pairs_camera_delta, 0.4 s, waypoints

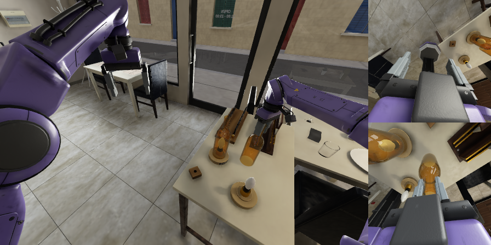R 349 39 634, 0 79 62, 89 -28 36, 29. L -174 -105 455, 0 78 62, 99 -10 12, 94. Base. Camera 657, 0 -78 -62

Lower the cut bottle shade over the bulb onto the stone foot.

R: position x=-14 y=-44 z=-74 rotation rx=+0.4 ry=-17.8 rz=-14.2 grip=-6 | L: position x=-1 y=+0 z=-1 rotation rx=+0.1 ry=+0.0 rz=-0.1 | base forward=+0 left=+0 turn_left=+0.0
